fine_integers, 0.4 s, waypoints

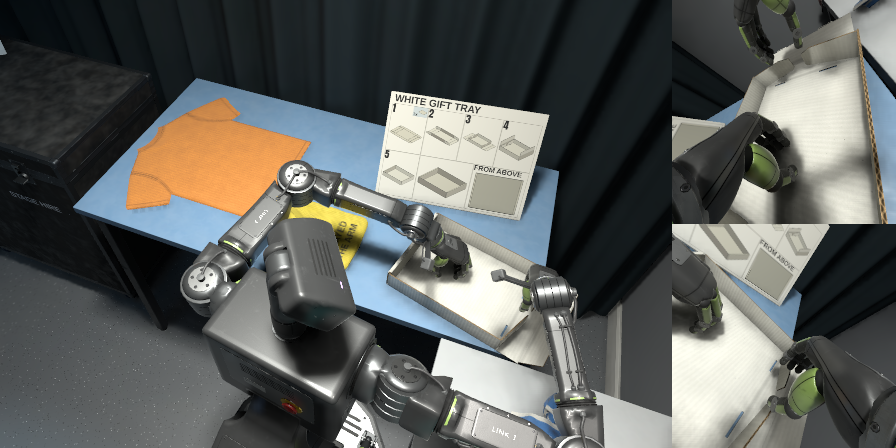R 431 -388 881, 7 -1 -100, 100 5 6, 51, tips 15 14 125, 21 80 125, 4 80 125, -12 81 122, -28 82 109. L 444 -199 817, 1 -1 -100, -46 89 -1, 31, tips 15 -24 124, 21 -68 125, 4 -71 125, -12 -72 121, -28 -74 110. Base. Camera -324 -269 1892, 56 29 -78, 48 -88 1
43124,-38796,88058,21254,22399,603,5121,1492,1399,12455,2139,8017,12539,405,8022,12509,-1238,8084,12181,-2753,8209,10876,44425,-19880,81717,-7434,30398,-143,3068,1475,-2389,12355,2054,-6835,12512,447,-7079,12521,-1222,-7172,12123,-2792,-7357,10969,0,0,0

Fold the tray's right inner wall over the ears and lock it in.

43040,-40834,88709,18282,24260,1539,5193,1506,1365,12450,2136,8058,12539,408,8052,12504,-1235,8126,12182,-2747,8246,10869,44310,-19732,80420,-7342,30480,75,3223,1473,-2403,12465,2094,-7045,12579,357,-7119,12559,-1224,-7154,12118,-2801,-7351,10972,-5,-2,-1
